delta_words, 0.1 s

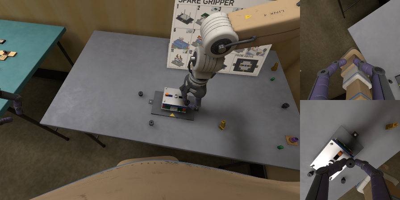R 156 514 287, 1 100 0, 52 0 -85, 16, tips 0 -15 146, 0 18 146. L -423 406 179, 0 100 0, 63 0 78, 16, tips 0 17 146, 0 -16 146. Base. Head -5 60. Camera 623, 0 87 50, 100 0 0

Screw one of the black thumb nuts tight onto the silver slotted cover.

R left 2 up 1 near 2 cw 30 close 16t500516493i500477490 L right 0 open 1t500499500 B500500500
